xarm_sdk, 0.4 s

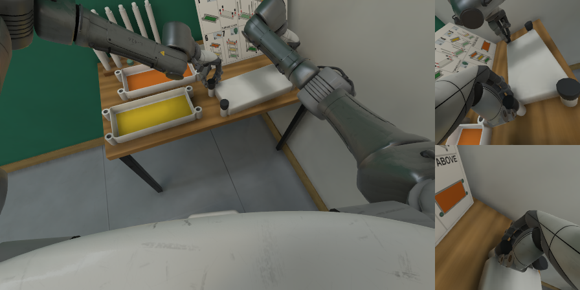R 793 -345 68, 1 1 -100, 14 -99 -1, 26, tips 15 29 134, 26 72 135, 7 70 135, -11 47 60. L 684 -37 69, -1 1 -100, -61 79 1, 26, tips 15 -30 134, 26 -72 135, 7 -72 135, -11 -46 60. Base. Head -6 61. Camera 122 -6 588, 47 -5 -88, -10 -100 0
right.set_servo_cartesian([793.3, -344.8, 68.1, -179.7, -0.6, 8.2])
right.set_gripper_position(212)
right.move_thumb(15.0, 28.8, 133.9)
right.move_index(26.2, 71.7, 135.1)
right.move_middle(6.6, 70.0, 134.7)
right.move_ring(-10.7, 46.9, 60.3)
left.set_servo_cartesian([684.2, -36.9, 68.6, 179.3, -0.3, -142.2])
left.set_gripper_position(212)
left.move_thumb(15.2, -29.6, 133.7)
left.move_index(26.1, -71.7, 135.3)
left.move_middle(6.6, -71.5, 134.8)
left.move_ring(-11.0, -46.2, 60.2)
base.move(0.0, 0.0, 0.0)
head.move(-5.7, 61.3)

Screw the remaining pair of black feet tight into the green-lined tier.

right.set_servo_cartesian([792.6, -345.7, 68.8, -180.1, 0.0, 3.7])
right.set_gripper_position(236)
right.move_thumb(14.9, 27.4, 133.9)
right.move_index(25.8, 74.2, 135.1)
right.move_middle(6.6, 71.0, 134.7)
right.move_ring(-10.7, 45.7, 60.3)
left.set_servo_cartesian([686.4, -35.7, 69.4, 179.4, -0.4, -146.1])
left.set_gripper_position(233)
left.move_thumb(15.1, -28.3, 133.7)
left.move_index(26.1, -74.1, 135.5)
left.move_middle(6.6, -72.5, 134.8)
left.move_ring(-11.0, -45.4, 60.7)
base.move(-0.1, 0.0, 0.0)
